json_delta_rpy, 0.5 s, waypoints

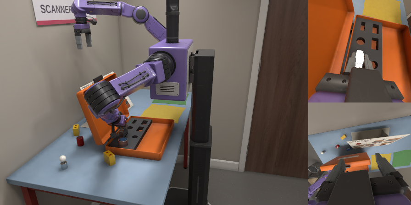R 582 -83 1295, 0 0 -100, 0 -100 0, 94. L 306 98 887, -2 -71 -71, -100 2 0, 24. Base. Camera -137 1129 1453, 23 -90 -36, -97 -24 -2

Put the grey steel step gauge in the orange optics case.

{"right": {"position": {"x": -0.5, "y": 0.0, "z": 0.2}}, "left": {"position": {"x": -1.3, "y": 0.2, "z": -1.3}, "grip": 0.15}}
